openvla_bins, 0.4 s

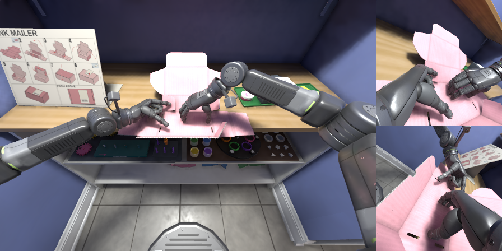R 31 -21 549, -1 65 76, -100 -6 4, 78, tips 15 0 124, 21 93 125, 5 94 125, -12 95 122, -28 96 107. L -83 -48 540, 92 26 29, -1 75 -66, 70, tips 15 11 123, 16 -105 124, 6 -44 74, -10 -40 66, -21 -39 60. Base. Head 0 40. Camera 1267, 0 -66 -75

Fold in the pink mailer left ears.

128 128 128 128 128 128 204 128 128 128 128 128 128 128 128 128 128 128 128 128 128 128 69 140 113 129 107 145 187 128 128 128 128 128 128 128 128 128 128 128 128 128 128 128 128 128 128 128 128
